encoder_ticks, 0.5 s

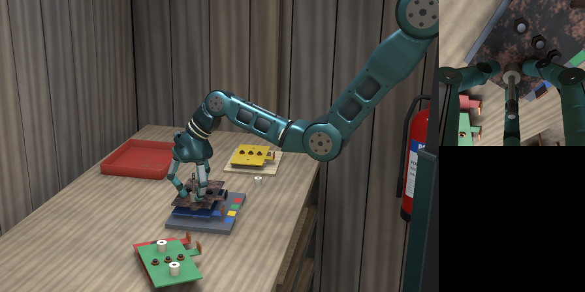R joints 56 26 81 15 -71 156, 390 -403 930, -1 0 -100, -85 53 1, 32, tips 0 -25 152, 21 12 152, -21 12 153. Torso joints 771. Base. Camera 1003 840 1555, -45 -82 -34, -87 49 0
2680,2349,2972,2223,1240,3827,32,0,-25,152,21,12,152,-21,12,153,771,0,0,2048

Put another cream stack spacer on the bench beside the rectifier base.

2680,2347,2969,2224,1247,3826,19,0,-19,152,16,9,152,-16,10,153,771,0,0,2048
